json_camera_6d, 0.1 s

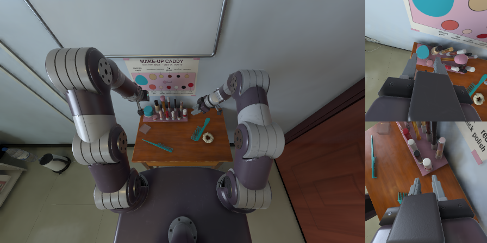R 74 -69 839, -57 31 76, 29 -79 54, 31. L -226 -129 768, -5 -1 100, 100 -5 4, 45. Base. Head 0 57. Camera 1548, 0 -54 -84
{"right": {"position": [0.074, -0.069, 0.839], "rotation": [-0.769, -0.528, -0.360, 0.290, -0.791, 0.539], "gripper": 0.031}, "left": {"position": [-0.226, -0.129, 0.768], "rotation": [-0.053, -0.998, -0.014, 0.998, -0.054, 0.045], "gripper": 0.045}, "base": [0.000, 0.000, 0.000], "head": [0.001, 0.998]}

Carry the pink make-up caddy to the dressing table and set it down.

{"right": {"position": [0.089, -0.063, 0.828], "rotation": [-0.770, -0.557, -0.311, 0.341, -0.772, 0.537], "gripper": 0.031}, "left": {"position": [-0.208, -0.141, 0.765], "rotation": [-0.048, -0.999, 0.005, 0.999, -0.048, 0.022], "gripper": 0.045}, "base": [0.000, 0.000, 0.000], "head": [0.003, 0.997]}
